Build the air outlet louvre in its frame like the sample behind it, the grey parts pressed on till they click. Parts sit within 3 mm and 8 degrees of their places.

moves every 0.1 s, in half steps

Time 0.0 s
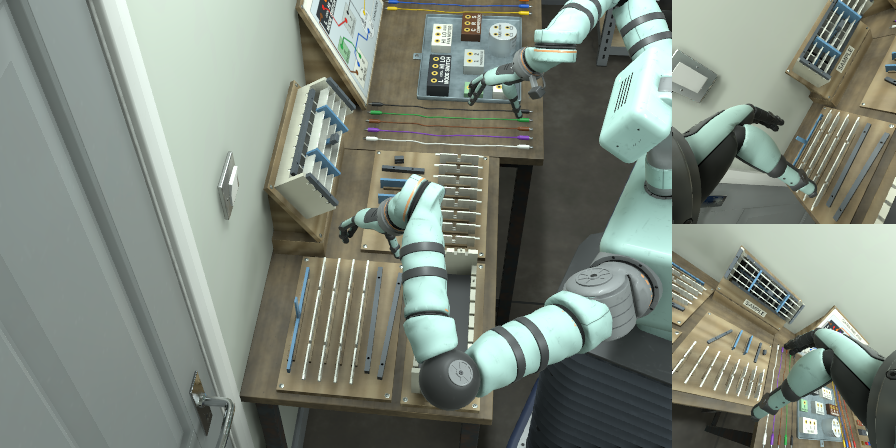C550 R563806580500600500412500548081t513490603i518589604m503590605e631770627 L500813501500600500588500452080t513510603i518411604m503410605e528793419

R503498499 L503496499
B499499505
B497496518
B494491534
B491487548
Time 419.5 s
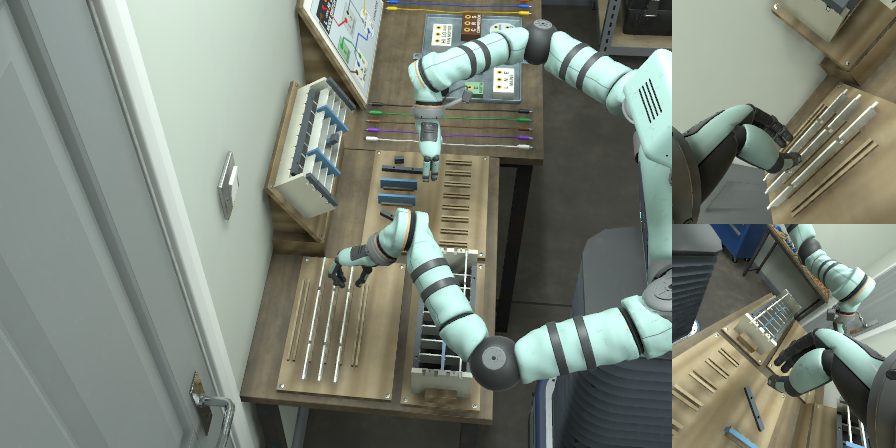C550 R532837567500600500487500401014t512526604i518553606m503553605e593805628 L486852510488599494598511484018t513476604i518446605m504445605e551823445

L415518517514500512500
L437546513512500508500
L462572508508500506500
L483568502
L496550498e505514512
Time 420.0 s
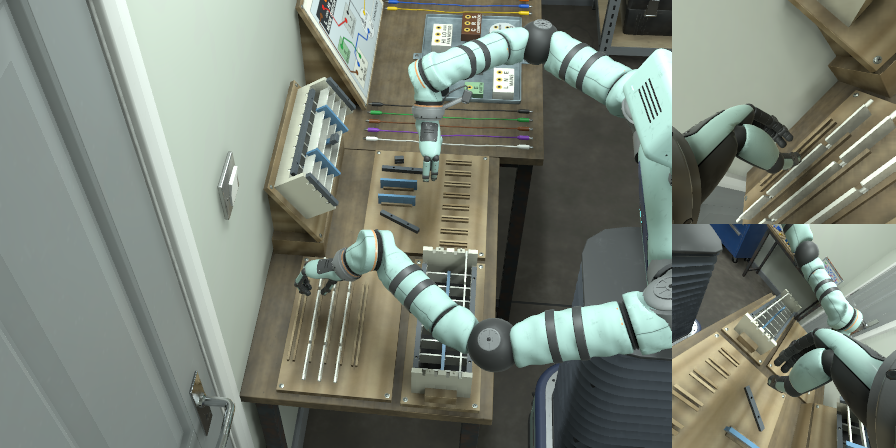C550 R531837567500600500487500401014t512526604i518553606m503553605e593805628 L470866514483598502597517486018t513476604i518446605m504445605e551827454

L504526497
L504506497
hold
hold
L504510497t500498500i500503500m500502500
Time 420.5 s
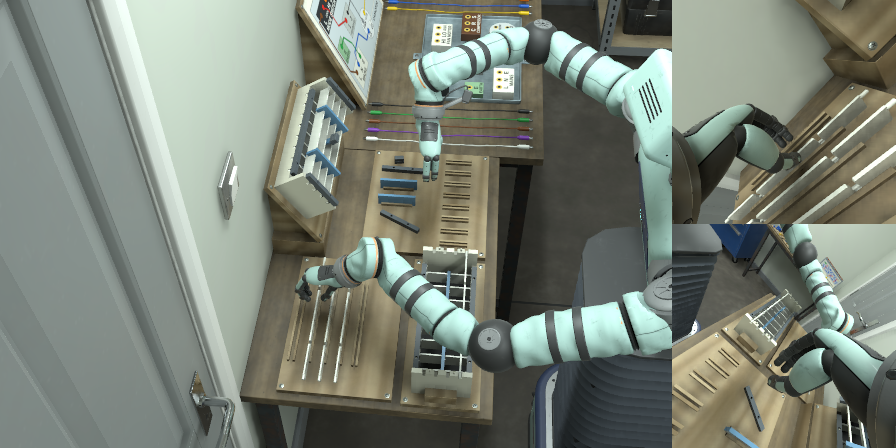C550 R532837567500600500487500401014t512526604i518553606m503553605e593805628 L470869514482598503597518486018t513476604i518446605m504445605e552827454

L504520497502498501500t500496500i500505500m500504500
L504520497t500496500i500505500m500504500
L503514499t500496500i500505500m500505500
Lt500496500i500505500m500505500
Lt500496500i500505500m500505500
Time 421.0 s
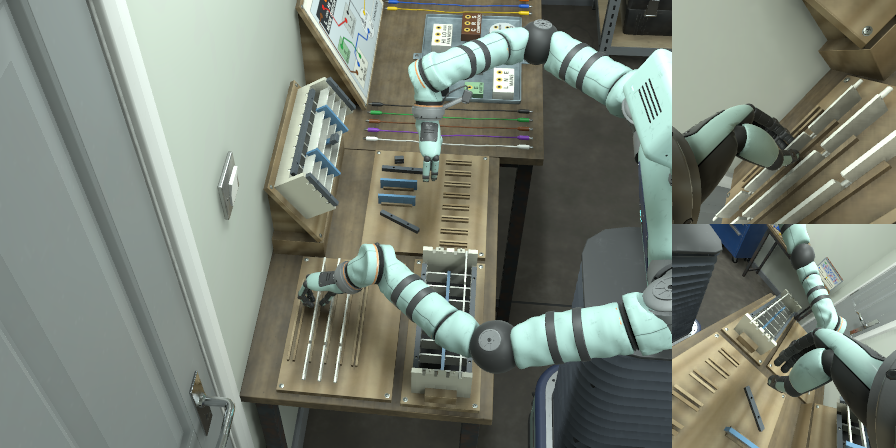C550 R532837567500600500487500401014t512526604i518553606m503553605e593805628 L470874514482598503597518487007t513471604i518452606m504451605e552829455

L504496497t500496500i500506500m500505500
Lt500496500m500505500
Lt500496500m500504500
Lt501485494i499512495m500504498
Lt504469483i498522488m500509494
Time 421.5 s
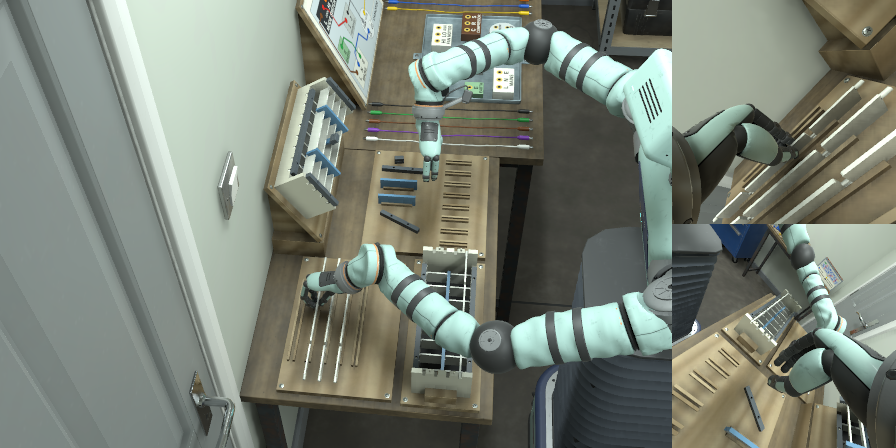C550 R532837567500600500487500401014t512526604i518553606m503553605e593805628 L470874514482598503597518487000t513468605i518457606m504456606e552829455

Lt507460471i497529481m501514491
Li496528481m501513491
L503492499t507461472i497530481m502515491
L504472497
L504448497t506462473
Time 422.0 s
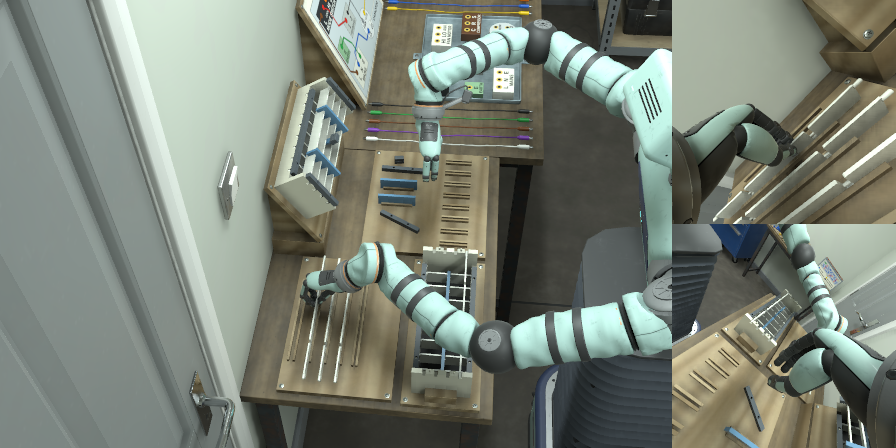C550 R532837567500600500487500401014t512526604i518553606m503553605e593805628 L470872514482598503597518487000t513465604i518457606m504456605e552829455

L504422497
L510406498
L531408496
L556422491e498482461
L581452488e503498450
